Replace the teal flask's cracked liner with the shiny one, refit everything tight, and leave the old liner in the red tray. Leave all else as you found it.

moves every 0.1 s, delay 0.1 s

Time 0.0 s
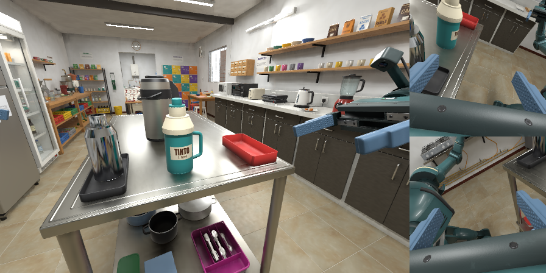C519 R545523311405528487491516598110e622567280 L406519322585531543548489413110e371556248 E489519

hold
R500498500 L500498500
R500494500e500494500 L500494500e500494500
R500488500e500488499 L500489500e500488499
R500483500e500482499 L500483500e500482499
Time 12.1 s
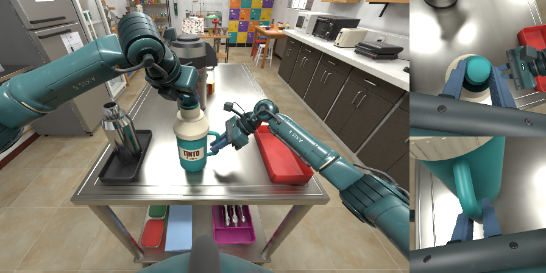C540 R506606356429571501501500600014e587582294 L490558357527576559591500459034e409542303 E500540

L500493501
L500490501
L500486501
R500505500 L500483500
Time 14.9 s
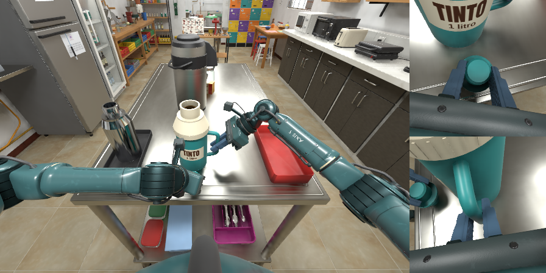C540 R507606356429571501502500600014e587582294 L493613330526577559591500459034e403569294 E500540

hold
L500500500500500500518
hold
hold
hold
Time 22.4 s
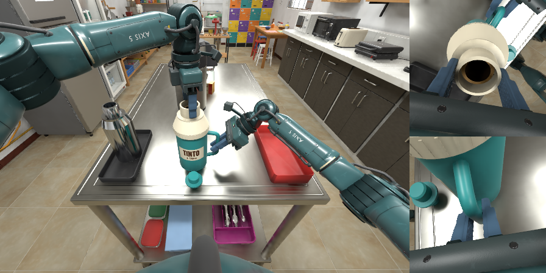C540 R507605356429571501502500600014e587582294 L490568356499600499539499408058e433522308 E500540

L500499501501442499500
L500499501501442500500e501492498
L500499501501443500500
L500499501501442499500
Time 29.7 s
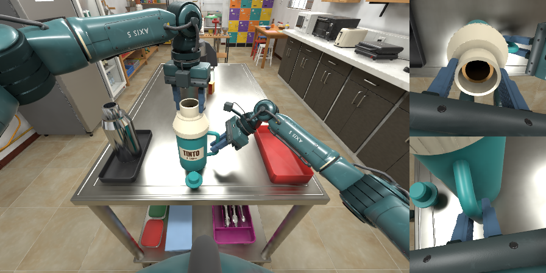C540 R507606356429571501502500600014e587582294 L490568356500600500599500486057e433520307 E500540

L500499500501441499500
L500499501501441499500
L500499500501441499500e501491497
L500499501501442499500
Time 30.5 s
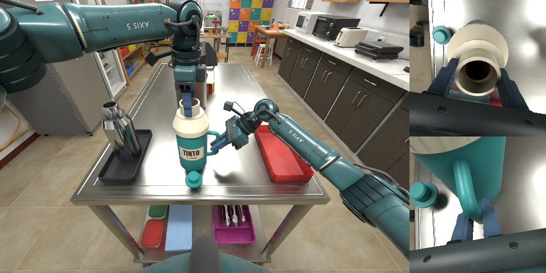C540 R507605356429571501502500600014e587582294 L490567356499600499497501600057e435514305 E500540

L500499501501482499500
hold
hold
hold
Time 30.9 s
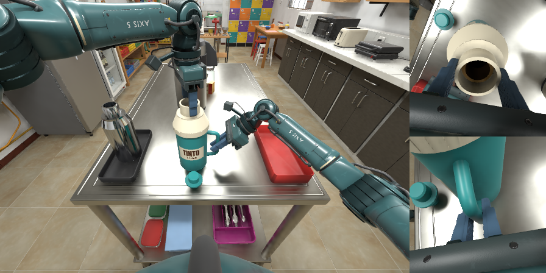C540 R507605356429571501502500600014e587582294 L490567356499600499466501594057e435513305 E500540

L500500500502499499512
hold
L500500500501500500500
hold
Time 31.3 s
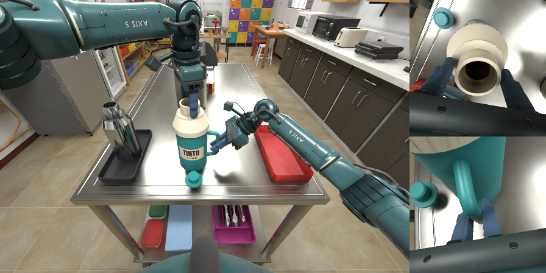C540 R507605356429571501502500600014e587582294 L490567356500600500466499594069e434513305 E500540

L501500501500507500500
L500500500500518500500
L500500500500533500500
L500500500500547500500
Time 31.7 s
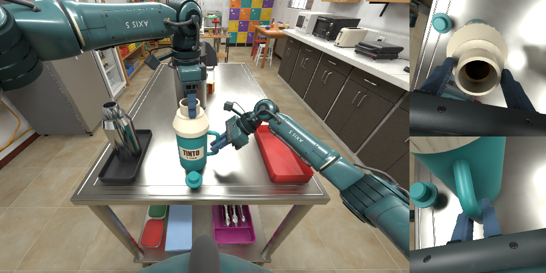C540 R507605356429571501502500600014e587582294 L490567356500600500484500599069e434513305 E500540

L500500500500555501500
L500501500500558501500
L500501500500559501500
L500500500501559501500
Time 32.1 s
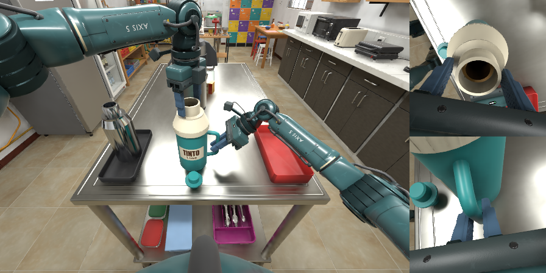C540 R507605356429571501502500600014e587582294 L490567356500600500561500579069e434516306 E500540

L500500500500559501500
L500500500500558501500e500502501
L501500500500558500500
L500500500500559500500
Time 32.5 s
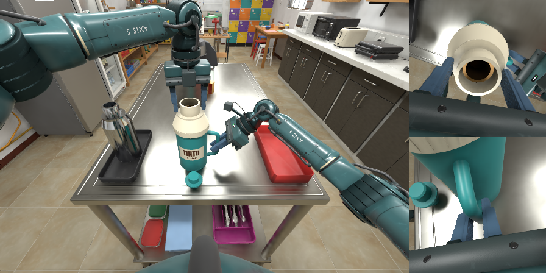C540 R507606356429571501502500600014e587582294 L490567356500600500600500504069e433518307 E500540

L499501500500559501500
L500500500501558501500
L500500500500558501500
L500500500500559501500
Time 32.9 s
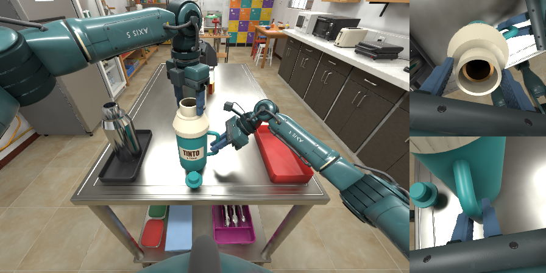C540 R507606356429571501502500600014e587582294 L490567356500600501567501426069e433520307 E500540

L500500500500559501500
L500500500500558501500
L500500500500558500500
L500500500500559500500
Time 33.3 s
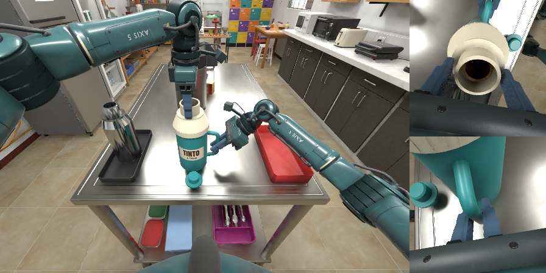C540 R507606356429571501502500600014e587582294 L490567356499600501487501401069e433522308 E500540

L500500500500559501500
L500500500500558501500
L500500500500559501500
L500500500500559501500
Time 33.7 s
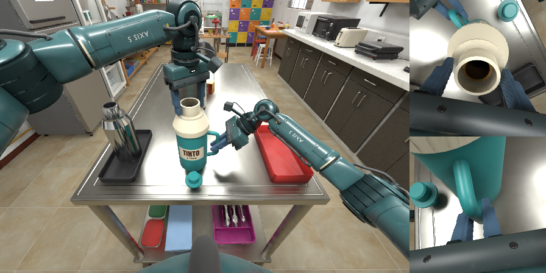C540 R507606356429571501502500600014e587582294 L490567356500600500415500447069e433524309 E500540

L501500500500552501500
L500500500500540501500
L500500500500526500478e499498499
L500500500500511500500
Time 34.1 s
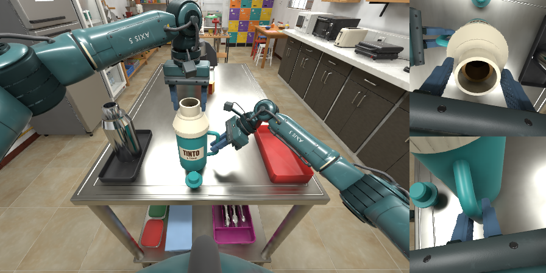C540 R507606356429571501502500600014e587582294 L490567356500600500401500513069e433525309 E500540

hold
L500500500500500500500
hold
hold
L500500500500493500500
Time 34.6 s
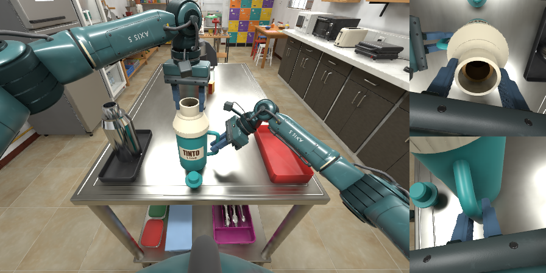C540 R507605356429571501502500600014e587582294 L490567356500600500402500519058e433525309 E500540

L500500500500482500500
L500500500500467500500
L500500500500453499500
L500500500500444499500
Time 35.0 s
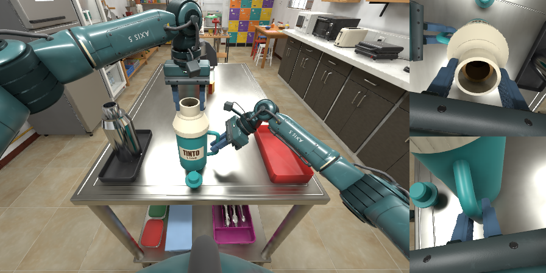C540 R507605356429571501502500600014e587582294 L490567356499600500400500492058e433524309 E500540

L500500500500442499500
L500500501500442499500
L500500501500441498500
L500500500501441498500
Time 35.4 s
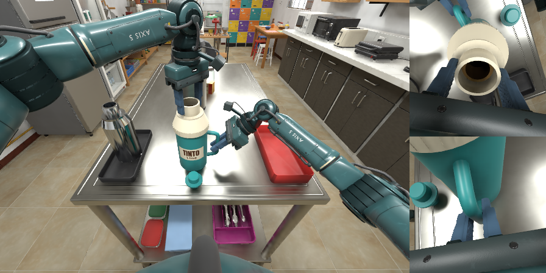C540 R506605356429571501502500600014e587582294 L490567356499600500440499420058e434523308 E500540

L500500500501441498500
L500500501501442498500
L500500501501442499500e497493497
L500500501501441499500
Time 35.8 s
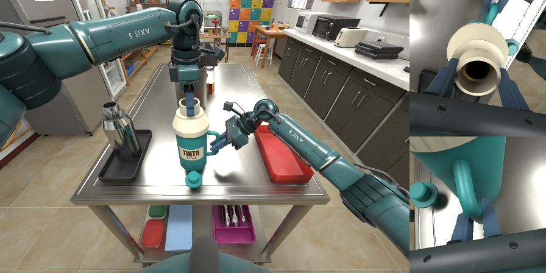C540 R506605356429571501502500600014e587582294 L490566356499600499523500403058e434522308 E500540

L500500500501441499500
L500500500501441499500
L500500500501441499500
L500500501501441499500
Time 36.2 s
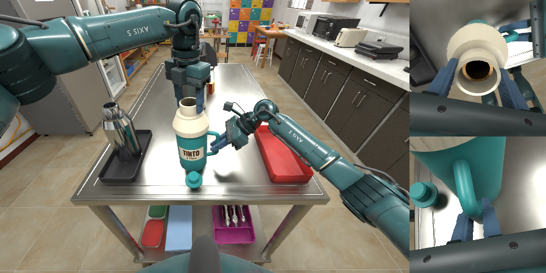C540 R506606356429571501502500600014e587582294 L490566356500600500589500455058e433520307 E500540

L500500500501441499500
L500500500501441499500
L500500500501441499500
L500500501500441499500
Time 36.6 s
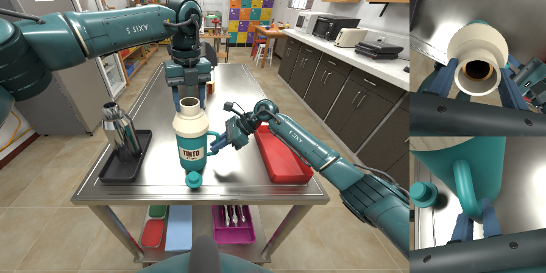C540 R506606356429571501502500600014e587582294 L490566356500600500592500540058e433518307 E500540

L500500501500441499500e501491497
L500499500501441499500
L500499500501442499500
L500498501501448499500
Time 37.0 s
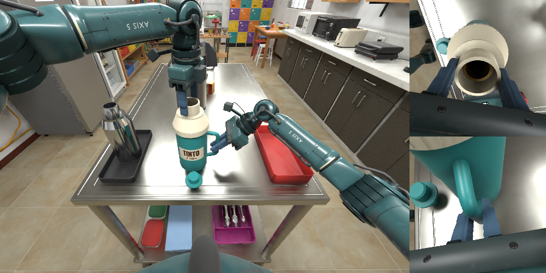C540 R506606356429571501502500600014e587582294 L489566356499600500528501596058e434515306 E500540

L500497501501459499500
L500497500501474499500
hold
L500500500500497500500
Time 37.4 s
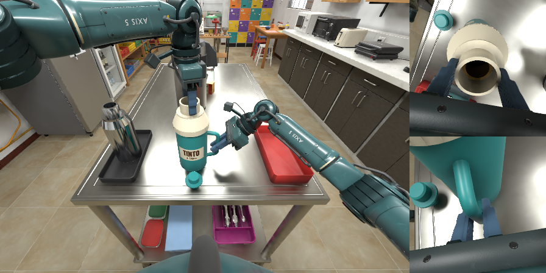C540 R507606356429571501502500600014e587582294 L490566356500600500468499595058e434512305 E500540

hold
hold
L500494500
L500487500500502500500
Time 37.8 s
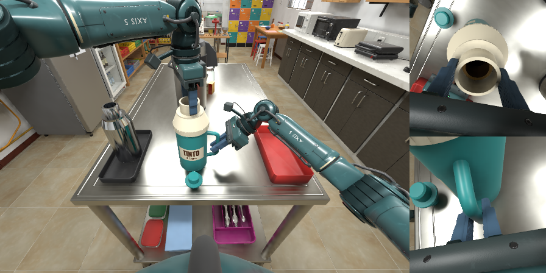C540 R507606356429571501502500600014e587582294 L490566356500600500465500594058e434512305 E500540

L501481500500507500500
L501476499500514500500
L499469499500523501500
L496466497500531501500
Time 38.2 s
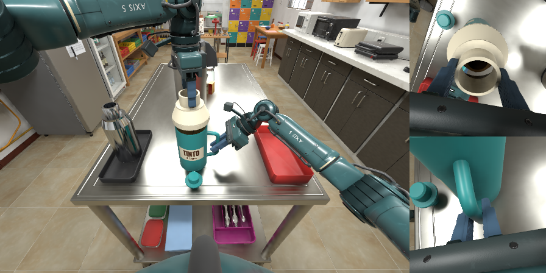C540 R507606356429571501502500600014e587582294 L490558356500600500476500597058e436510304 E500540

L488472490500536501500
L479481483500538500500
L470491478500540500500
L465497474500540500500
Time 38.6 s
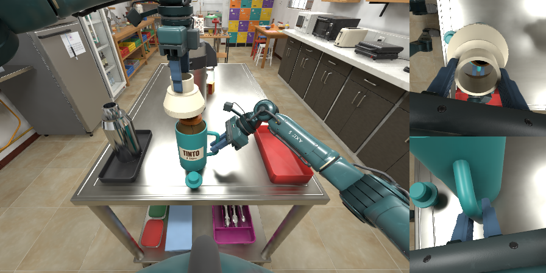C540 R506606356429571501502500600014e587582294 L485546352500600501526500597058e431506301 E500540

L464501472500540501500
L465503473500539501500
L470508477499538501500
L476516481499536501500
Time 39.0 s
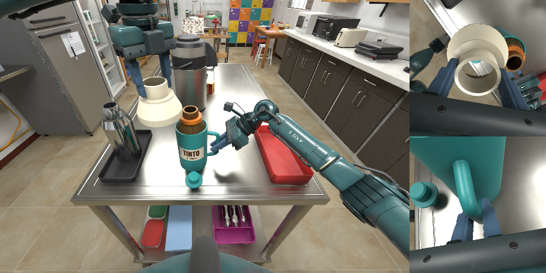C540 R507606356429571501502500600014e587582294 L470546341500600502576499565058e412508296 E500540

L481530486499531501500
L486541490500524501500e478520494
L492549495500519500500e484521497
L497551499500515500500
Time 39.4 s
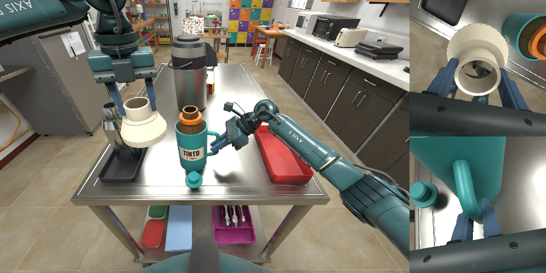C540 R507606356429571501502500600014e587582294 L461558334499600501597500524058e400516292 E500540

L499552501499509500500
L500551501
L500551500500500500500
L500550500
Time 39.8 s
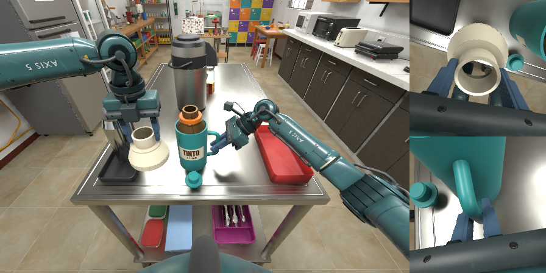C540 R507605356429571501502500600014e587582294 L460580334500600500600500509058e397525294 E500540

L500546501
L500540501e501513503
L500529501e501508502
L500519500e501509502
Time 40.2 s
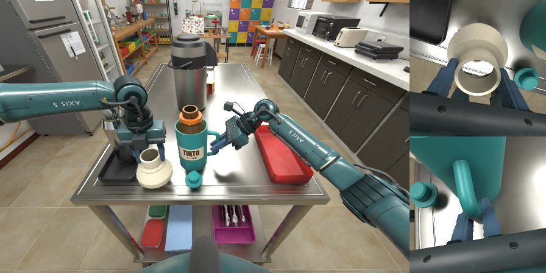C540 R507605356429571501502500600014e587582294 L460600334500600500600500510058e397533295 E500540

L500513500e500508501
L500510500e501504501
L500505500
hold
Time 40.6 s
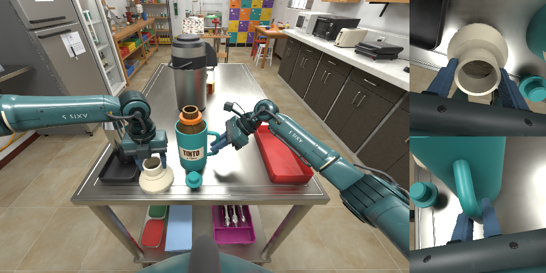C540 R507606356429571501502500600014e587582294 L460607334500600500600500510058e397537296 E500540

hold
L500500500500500500514
hold
hold
hold
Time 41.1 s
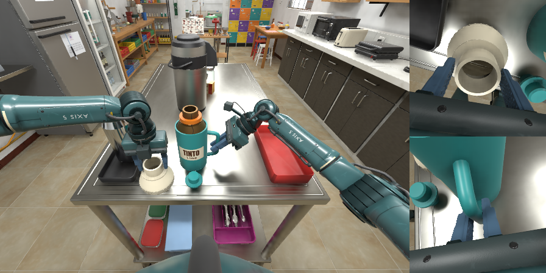C540 R507605356429571501502500600014e587582294 L460607334500600500600500510070e397537296 E500540

L500497500500500500513
L500490500
L500478500501501500500
L500465500503502500500
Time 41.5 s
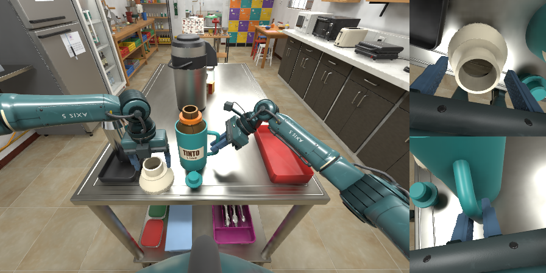C540 R507605356429571501502500600014e587582294 L460605334500600500600500510085e397536296 E500540

L500454501507505499500
L501448503513509498500
L504446505518513497500
L509446507520514497500e491480486
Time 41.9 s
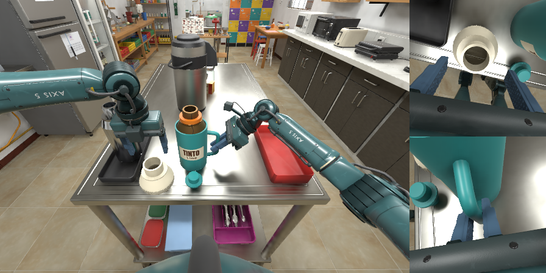C540 R507605356429571501502500600014e587582294 L460587335502599511600498502085e394528292 E500540

L519451511521515497500e497482492
L532460515522516496500e505487500
L540471518522516496500
L544479520521515497500
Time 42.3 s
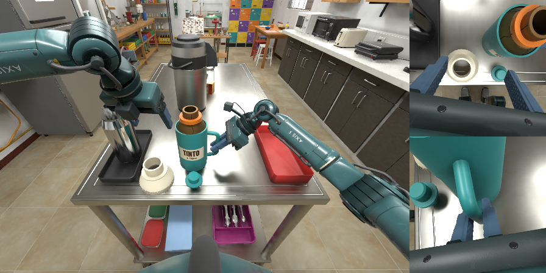C540 R507606356429571501502500600014e587582294 L469566340513591540597496478085e392521289 E500540

L538487517517512498500
L527493511511508498500
L514497506506504498500
L505499503
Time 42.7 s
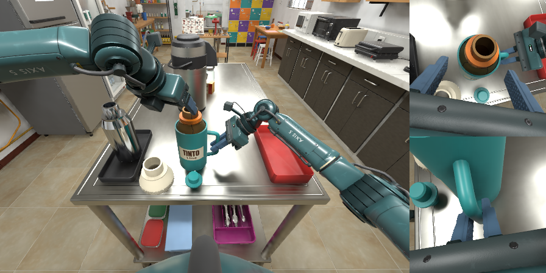C540 R506605356429571501502500600014e587582294 L484559346525578558592500460085e399520293 E500540

hold
hold
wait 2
L502505503
L504511508500501500500
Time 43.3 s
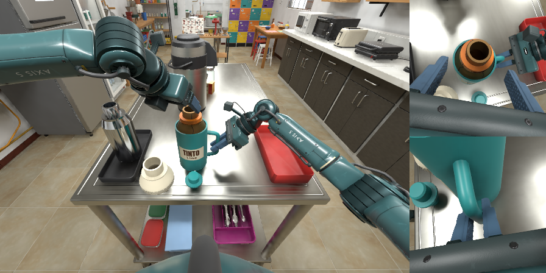C540 R507605356429571501502500600014e587582294 L486559347526576559591500459085e399521294 E500540

L506519514
L507523518500500500494e510507509
L507522517e511507509
L506517514
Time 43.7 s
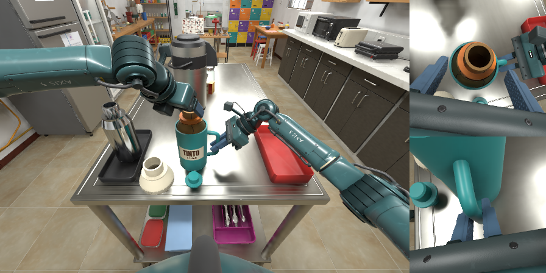C540 R507605356429571501502500600014e587582294 L488567352527577559591500459084e402524297 E500540

L504513510
L504509507
L502505504
hold
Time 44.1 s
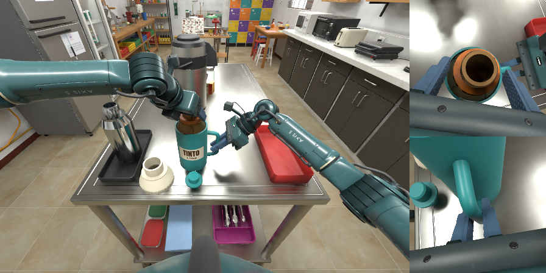C540 R507605356429571501502500600014e587582294 L490573357527577559591500459079e405527299 E500540

hold
R500500500500500500526 L500500500500500500482
hold
hold
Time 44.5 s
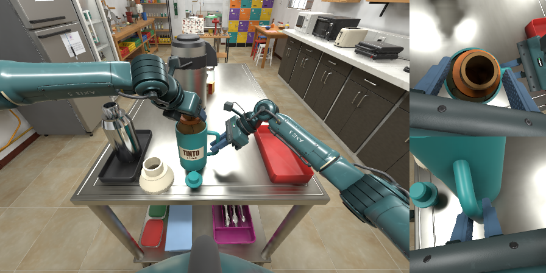C540 R507605356429571501502500600020e587582294 L490573357527576559591500459073e405527300 E500540

hold
hold
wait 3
R505497500 L500495500
R511493500 L500489500
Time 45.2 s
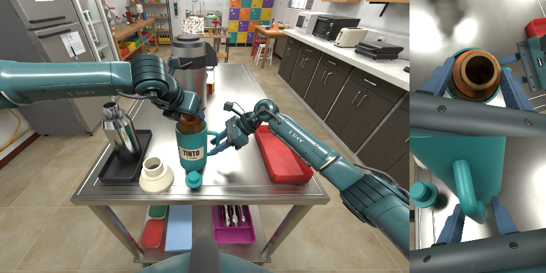C540 R507605356429571501502500600040e587582294 L491573357527576559591500459066e405527300 E500540

R519486499 L500482499
R524480498500501500530 L500478499
R524472497500506499500 L500478500
R519466497500511499500 L499480500
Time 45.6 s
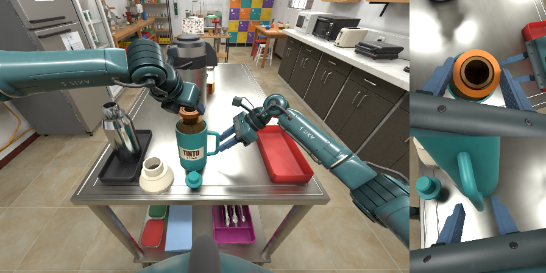C540 R514600356429571502503500600045e592580293 L490566357527576559591500459066e405524299 E500540

R512461496499515499500 L495487500500499500500
R506459495499517499500e512489498 L488494501500498500500
R503458495499518499500 L476496503500496500500
R501459495499518499500 L465495504500493500500e480498486
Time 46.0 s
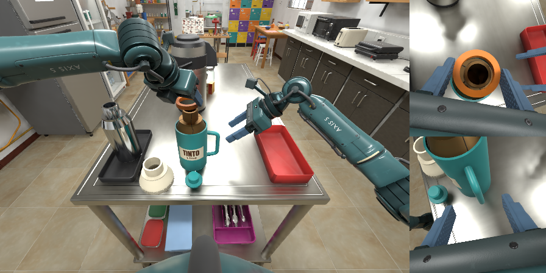C540 R520584354432572516524501597070e600575291 L488560357526576559592500460066e404522298 E500540

R495460494499520498500 L456495505500492500500e476499482
R487464493498522498500 L451496506500491500500e474502480
R478471493498523499500 L449498506500490500500e475504479
R473478494498523499500 L449500506500490500500
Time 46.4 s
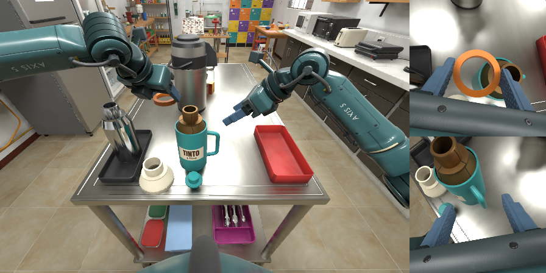C540 R518567352442574534552501586070e600567294 L470559360519576562596500471066e394522290 E500540

R469485495499522499500 L450501506500491500500
R466490495499521499500 L450500506500491500500
R465496495498519499500 L452502505500491500500
R467499495499516499500 L455504504500491500500
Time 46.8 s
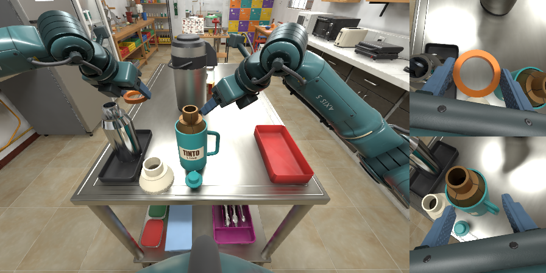C540 R505559350458575550577501564070e588560303 L449558362510576564599500484066e384525281 E500540

R475500497499512499500 L460505504500492501500
R485500498500508499500 L466506504500493501500e491502487
R493500499 L475505503500495500500
R498500500500501500500 L484503502500497500500
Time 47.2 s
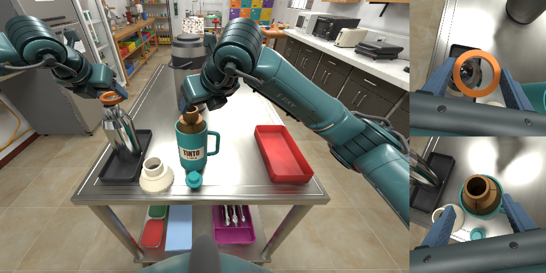C540 R494559348469576557588500548070e575556308 L431561364502577564600500496066e379528274 E500540

L492502501500498500500
hold
hold
hold
